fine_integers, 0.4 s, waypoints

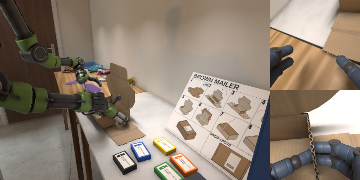R 504 -106 803, 72 -3 -69, -3 -100 0, 0, tips 0 -8 127, 12 6 129, -12 7 130. L 513 317 853, 56 -60 -58, -83 -38 -41, 72, tips 0 45 145, 12 -44 146, -12 -44 147. Base. Camera 139 -773 1222, 51 80 -32, 84 -54 -1
50406,-10640,80329,28763,-475,12221,0,0,-790,12742,1151,556,12945,-1151,651,13026,51267,31651,85290,20927,-16666,13688,7156,0,4484,14544,1151,-4378,14650,-1152,-4384,14686,0,0,0

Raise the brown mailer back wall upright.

50244,-10654,79832,28810,-466,12169,0,0,592,11860,1152,-681,12185,-1152,-659,12297,51109,31524,85381,20928,-16660,13686,7143,0,4484,14548,1151,-4372,14655,-1151,-4377,14692,-2,-9,0
